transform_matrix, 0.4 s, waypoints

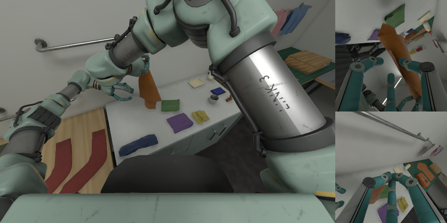R 595 102 831, 88 -31 -37, -33 -94 0, 0, tips 0 -8 148, 6 4 148, -4 5 148. L 590 218 645, 1 -92 -40, 100 1 0, 40, tips 0 28 147, 24 -14 147, -24 -14 146. Base. Head 0 52. Camera 103 3 1094, 62 0 -79, 0 -100 0
right matrix: 0.351 -0.331 0.876 0.595 -0.121 -0.944 -0.308 0.102 0.929 0.002 -0.371 0.831; gripper: 0.000; thumb: 0.000 -0.008 0.148; index: 0.006 0.004 0.148; middle: -0.004 0.005 0.148
left matrix: -0.007 1.000 0.012 0.590 0.397 0.014 -0.918 0.218 -0.918 -0.002 -0.397 0.645; gripper: 0.040; thumb: 0.000 0.028 0.147; index: 0.024 -0.014 0.147; middle: -0.024 -0.014 0.146
base: 0.000 0.000 0.000
head: -0.002 0.902

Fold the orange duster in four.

right matrix: 0.351 -0.330 0.876 0.595 -0.121 -0.944 -0.307 0.102 0.929 0.002 -0.371 0.831; gripper: 0.019; thumb: 0.000 0.012 0.135; index: -0.017 -0.009 0.130; middle: 0.019 -0.011 0.130
left matrix: -0.007 1.000 0.011 0.590 0.397 0.013 -0.918 0.188 -0.918 -0.002 -0.397 0.632; index: 0.024 -0.014 0.146
